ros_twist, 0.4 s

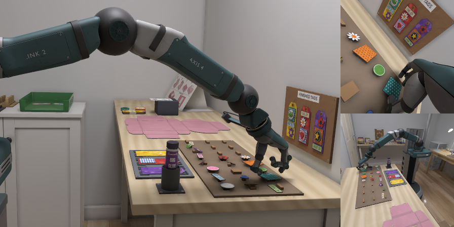R 228 -740 17, 0 0 -100, 21 -98 0, 35, tips 16 13 110, 15 82 112, 6 44 74. Base. Camera -697 -289 343, 97 -18 -17, -17 -98 4

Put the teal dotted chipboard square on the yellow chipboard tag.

twist: {linear: {x: -0.001, y: 0.000, z: -0.032}, angular: {x: 0.00, y: 0.00, z: 0.00}}
gripper: {position: 0.035}
thumb: {thumb_x: 0.000, thumb_y: 0.000, thumb_z: 0.000}
index: {index_x: 0.000, index_y: 0.000, index_z: 0.000}
middle: {middle_x: 0.000, middle_y: 0.000, middle_z: 0.000}
cmd_vel: {linear: {x: 0.000, y: 0.000}, angular: {z: 0.000}}
